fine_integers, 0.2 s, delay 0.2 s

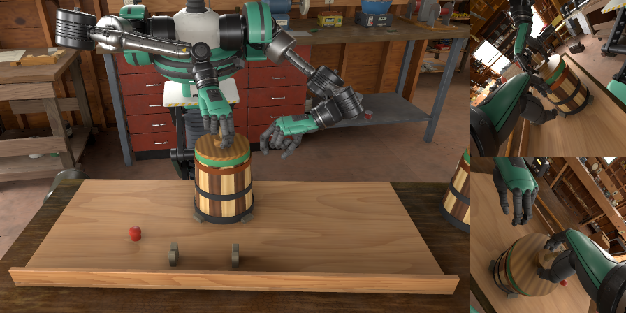R 479 42 995, 1 -2 -100, 96 29 1, 42, tips 15 16 124, 23 73 125, 7 72 125, -10 43 56, -22 42 51. L 506 184 961, -5 -34 -94, 14 93 -34, 36, tips 15 -22 125, 23 -72 125, 6 -73 125, -10 -40 66, -21 -39 60. Base. Camera 1305 -15 1440, -85 9 -52, 11 99 -1
47864,4248,99494,18578,25079,-122,4184,1507,1591,12447,2285,7349,12540,707,7201,12534,-983,4292,5613,-2189,4200,5058,50644,18365,96086,-2327,-30657,5427,3575,1511,-2152,12482,2321,-7198,12546,615,-7257,12535,-975,-4019,6594,-2125,-3914,5959,0,0,0

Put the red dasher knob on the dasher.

47969,4171,103579,18574,25072,-100,5449,1504,1210,12449,2386,8092,12543,610,8116,12541,-983,4092,6213,-2205,4008,5684,50641,18370,96101,-2328,-30661,5427,3557,1439,-2194,12484,2335,-7249,12513,576,-7267,12520,-959,-4026,6639,-2058,-3914,5921,-3,-4,-1
